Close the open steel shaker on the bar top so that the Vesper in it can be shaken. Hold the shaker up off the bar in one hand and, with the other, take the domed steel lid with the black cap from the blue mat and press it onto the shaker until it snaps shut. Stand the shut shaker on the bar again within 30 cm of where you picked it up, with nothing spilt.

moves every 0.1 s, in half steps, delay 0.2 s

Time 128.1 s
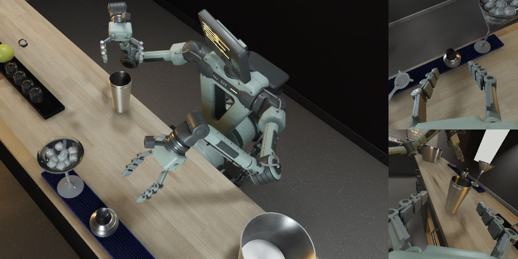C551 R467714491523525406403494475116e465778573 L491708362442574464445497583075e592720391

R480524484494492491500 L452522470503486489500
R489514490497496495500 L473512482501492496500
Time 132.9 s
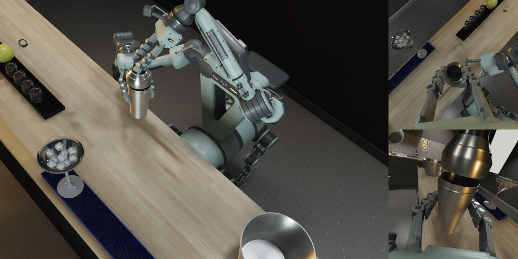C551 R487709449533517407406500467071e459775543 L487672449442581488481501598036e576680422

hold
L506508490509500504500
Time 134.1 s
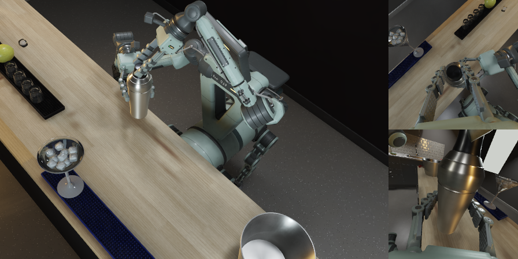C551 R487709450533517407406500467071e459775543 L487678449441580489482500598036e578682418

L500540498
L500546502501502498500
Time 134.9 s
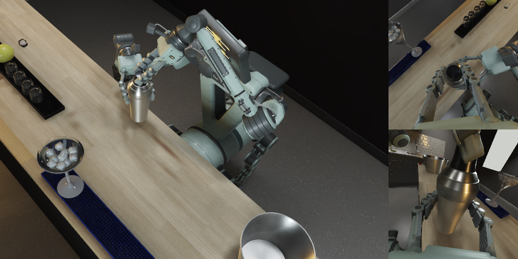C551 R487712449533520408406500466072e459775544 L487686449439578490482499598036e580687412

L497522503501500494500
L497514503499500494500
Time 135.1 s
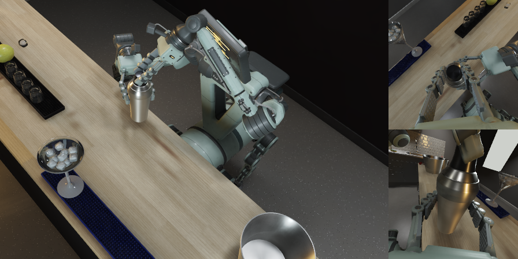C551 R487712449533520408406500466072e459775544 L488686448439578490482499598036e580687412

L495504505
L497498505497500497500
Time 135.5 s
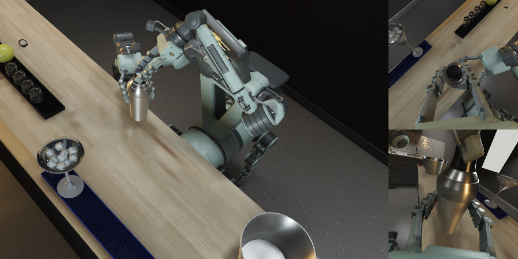C551 R487710449533519407406500466072e459775544 L487683449439579489482500598036e579686413

L498496500500500500500
L498496500
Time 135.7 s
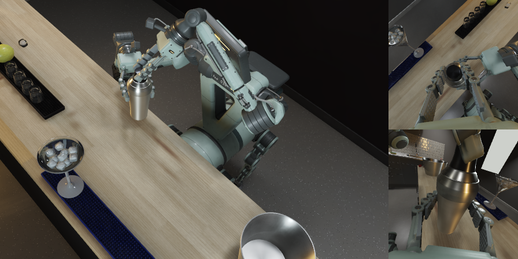C551 R487709449533518407406499467072e459774543 L487682449439579488482501598036e579685415

hold
hold
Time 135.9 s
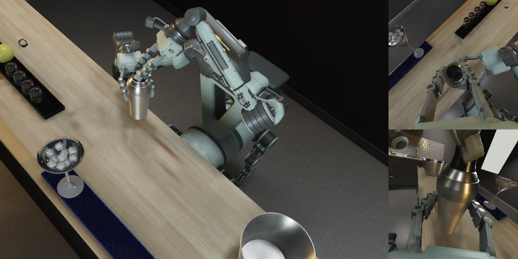C551 R487709449533517407406500467072e459774543 L487682449439579488482501598036e578684415

L500496502
hold
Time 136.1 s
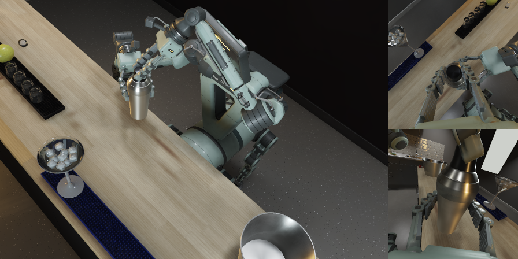C551 R487709449533517407406500467072e459774543 L487682449440579488482501598036e578684415

hold
L500498500
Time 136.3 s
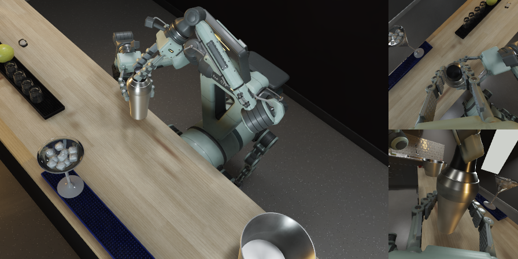C551 R487708449533517407406500467072e459774543 L487682450440579488482502598036e578684415

L500500500500500500525
hold
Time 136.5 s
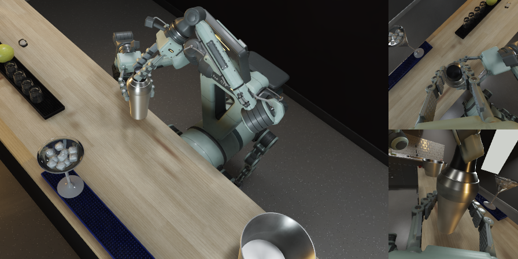C551 R487709449533517407406500467072e459774543 L487682450440579488482502598036e578684415

hold
hold
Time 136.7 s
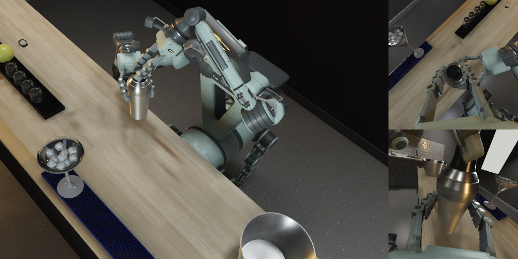C551 R487709449533517407406500467072e459774543 L487682449440579488482502598037e578684415

hold
hold
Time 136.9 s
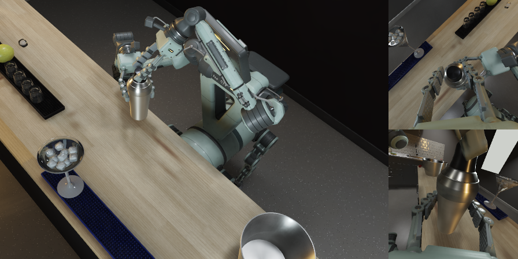C551 R487709449533518407406500467072e459774543 L487682450440579488482502598061e578684415

R500500500 L504498501
R500520502 L517482502
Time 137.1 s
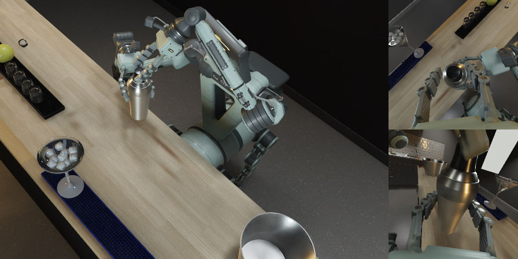C551 R487709449533518407406500467072e459774543 L487682450440579488482502598061e578684415

R500540502502500500500 L535464502
R499550502 L558460494
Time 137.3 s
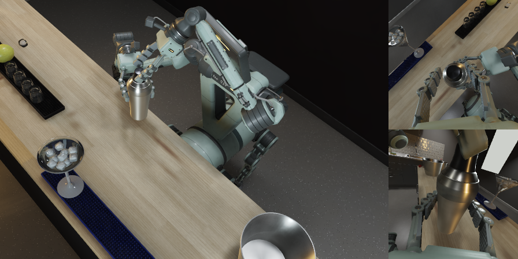C551 R487710449533518407406500467072e459775543 L487681450440579488482502598061e578684415

R500550502502500500500e521538518 L578466481e562484483
R502540501 L586476473e579486477
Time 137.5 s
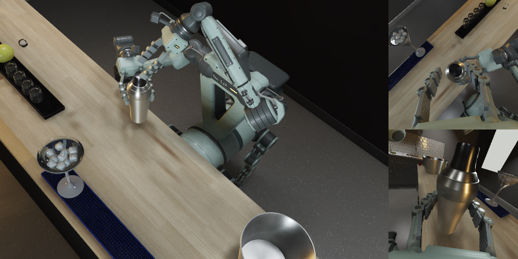C551 R487715450533518407406500467072e460778546 L492677450440579488482502598061e580682416

R500526500502500501532 L586484471500500500500e574496474
R500512500 L569490477e563498479
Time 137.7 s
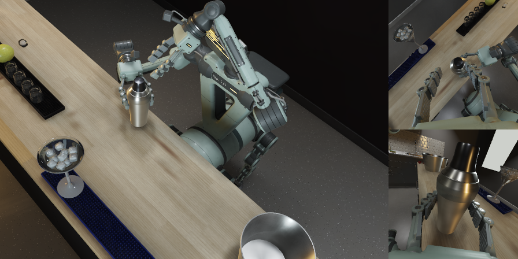C551 R487721450533518407406501467072e463782548 L501673447439578488482502598061e586681414

R500504500 L547494482e553492489
L522498490e530494497
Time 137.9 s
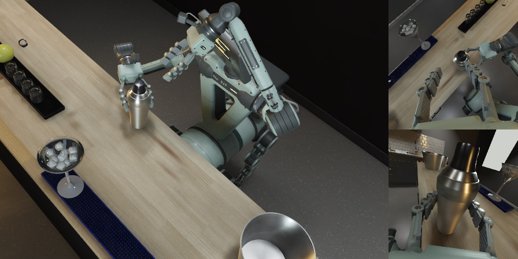C551 R487723450532519407406500467072e464785549 L512672444439578488482502598061e598680410

L506500499
hold
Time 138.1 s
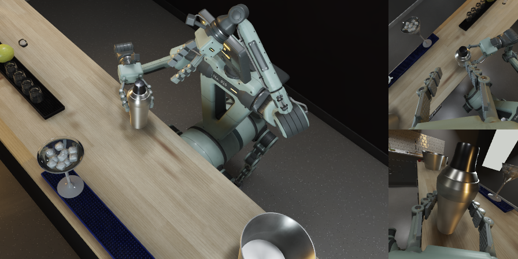C551 R487723450533519407406500467073e464784549 L515671443439578488482501598061e601679410

L500500500
hold
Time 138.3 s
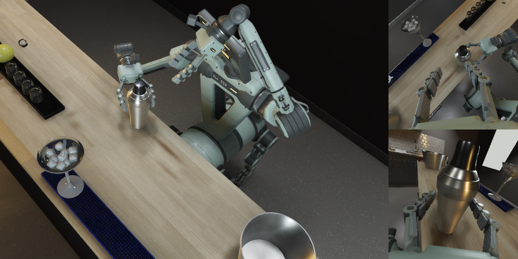C551 R487723450533519407406500467100e464785550 L515672443439579488482502598061e602679410

hold
hold
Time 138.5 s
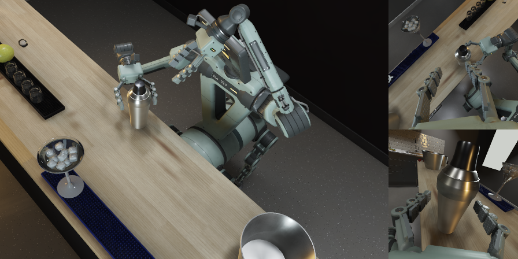C551 R487723450533520407406500467104e464784550 L515672443439579488482502598061e602679410

R492492525
R482484552
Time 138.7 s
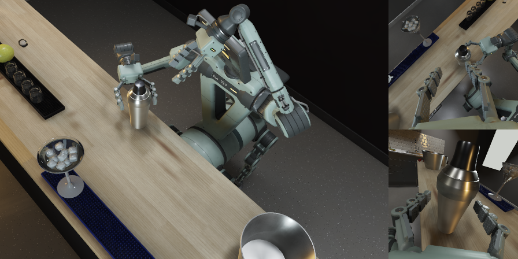C551 R487723450533520407406500467104e464784550 L515672443439579488482502598061e602679410

R475476574
R473472583
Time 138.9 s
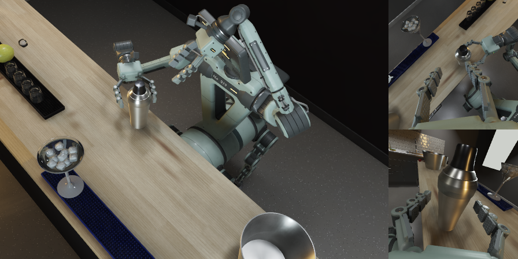C551 R485722453533520407406500467104e464784551 L515672443439579488482502598061e602679410

R474476572
R480482554e501494520
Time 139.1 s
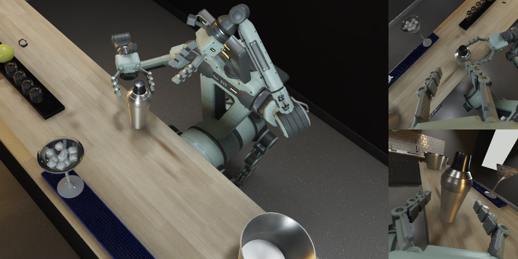C551 R482718464532519407406500467104e464783559 L515672443439579488482502598061e602679410

R490490527
R496498507
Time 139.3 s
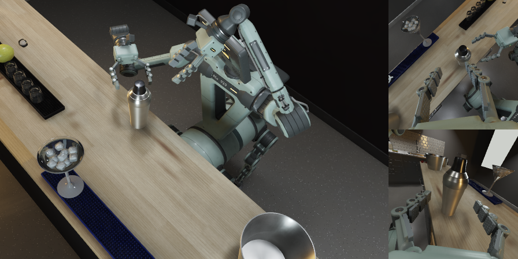C551 R479716471532519407406500467104e464782562 L515672443439579488482502598061e602679410

hold
R500500500
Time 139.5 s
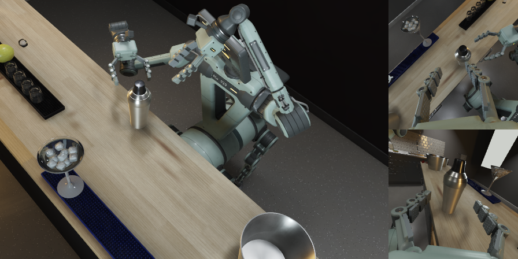C551 R479716472533519407406500467104e464782562 L515672443439579488482502598061e602679410

hold
hold
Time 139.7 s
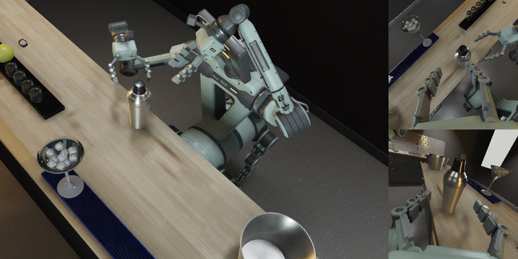C551 R479716472533520407406500467104e464782562 L515672443439579488482502598061e602679410

hold
hold
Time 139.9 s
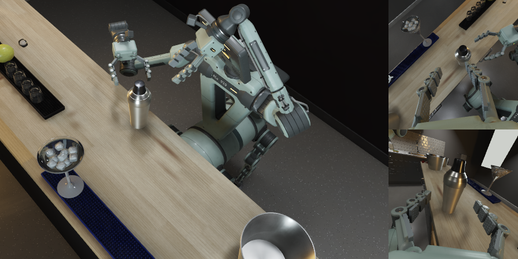C551 R479716472533520408406500467104e464782562 L515672443439579488482502598061e602679410

hold
hold
